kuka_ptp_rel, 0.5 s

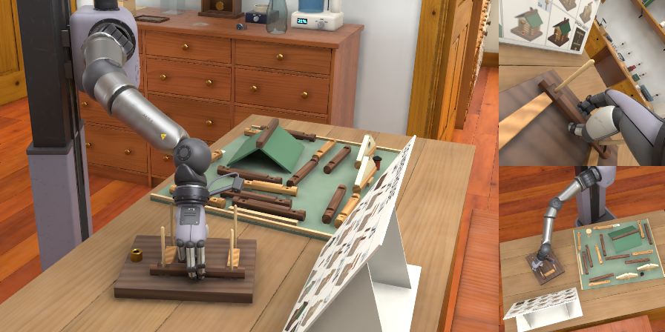R joints 132 88 20 47 -105 -51 68, 293 -754 37, 2 0 -100, -8 -100 0, 16, tips 13 26 105, 20 54 105, 5 54 105, -9 36 47. Torso joints 731. Base. Camera 311 -1739 643, 7 92 -38, 100 -6 2

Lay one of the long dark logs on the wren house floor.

PTP_REL {A1 -0.10, A2 -0.05, A3 -0.03, A4 -0.05, A5 0.14, A6 0.07, A7 -0.02}
GRIP(28.0)
SET_thumb({thumb_x 0.4, thumb_y -13.2, thumb_z 1.3})
SET_index({index_x 0.3, index_y 8.1, index_z 1.3})
SET_middle({middle_x 0.1, middle_y 8.2, middle_z 1.3})
SET_ring({ring_x 0.0, ring_y -1.0, ring_z 4.1})
